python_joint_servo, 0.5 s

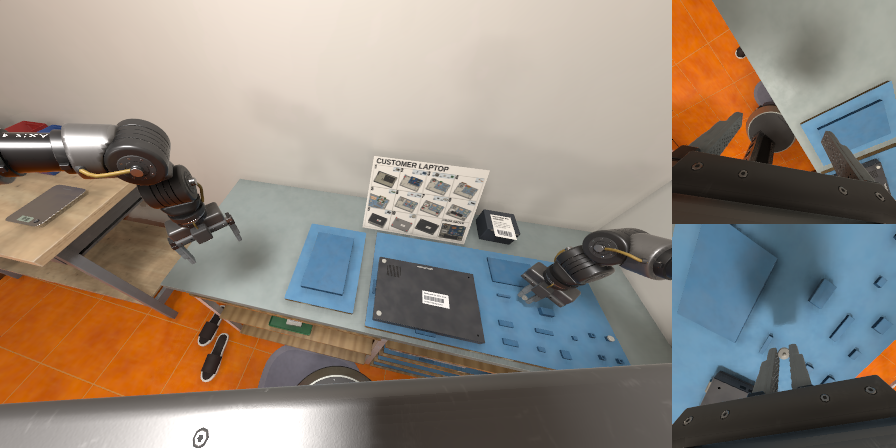R joints 52 77 -86 85 -57 -5 -23, 351 -613 905, 0 0 -100, -87 -49 0, 15. L joints 105 43 -114 117 -72 3 15, 455 296 1099, 0 0 -100, 54 -84 0, 110. Torso joints 902. Base. Camera 116 -4 1593, 63 -3 -78, -5 -100 0
right.servo_j([0.913, 1.342, -1.500, 1.487, -0.991, -0.096, -0.405])
right.gripper.move(0.015)
left.servo_j([1.825, 0.749, -1.998, 2.048, -1.261, 0.058, 0.262])
left.gripper.move(0.110)
torso.move(0.902)
base.move(0.000, 0.000, 0.000)

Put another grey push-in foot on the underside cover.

right.servo_j([1.022, 1.136, -1.508, 1.524, -1.121, -0.200, -0.184])
right.gripper.move(0.013)
left.servo_j([1.825, 0.750, -1.998, 2.051, -1.260, 0.056, 0.264])
